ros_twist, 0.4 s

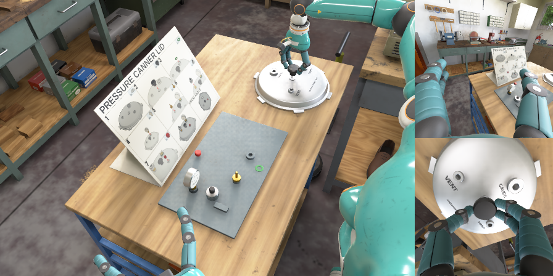R 454 -554 938, -1 -1 -100, 89 -45 -1, 36, tips 0 -26 145, 12 26 146, -12 27 147. L 451 288 1183, 88 -47 -7, -47 -88 2, 126, tips 0 75 145, 12 -74 147, -12 -74 147. Base. Camera 211 446 1709, 35 -56 -75, -88 -47 -7

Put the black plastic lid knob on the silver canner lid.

right_twist: {linear: {x: 0.000, y: 0.000, z: -0.006}, angular: {x: 0.00, y: 0.00, z: 0.00}}
right_gripper: {position: 0.021}
right_thumb: {thumb_x: 0.000, thumb_y: 0.000, thumb_z: 0.000}
right_index: {index_x: 0.000, index_y: 0.000, index_z: 0.000}
right_middle: {middle_x: 0.000, middle_y: 0.000, middle_z: 0.000}
left_twist: {linear: {x: 0.000, y: 0.000, z: 0.000}, angular: {x: 0.00, y: 0.00, z: 0.00}}
left_gripper: {position: 0.126}
left_thumb: {thumb_x: 0.000, thumb_y: 0.000, thumb_z: 0.000}
left_index: {index_x: 0.000, index_y: 0.000, index_z: 0.000}
left_middle: {middle_x: 0.000, middle_y: 0.000, middle_z: 0.000}
cmd_vel: {linear: {x: 0.000, y: 0.000}, angular: {z: 0.000}}
